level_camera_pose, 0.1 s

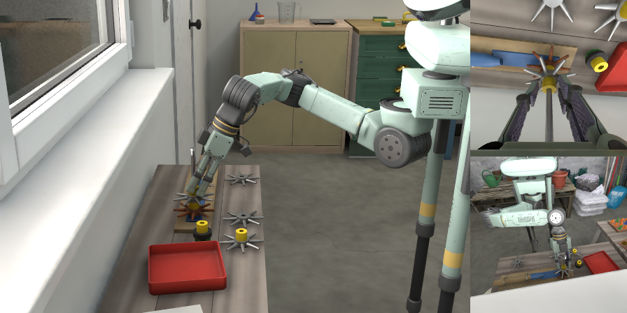R -92 541 1274, -44 90 -4, 9 0 -100, 36. Base. Camera 644, 0 35 94, 100 0 0
R477635568456590496509500400036 B500500500

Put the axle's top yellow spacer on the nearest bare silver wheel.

R477635568456590496509500400017
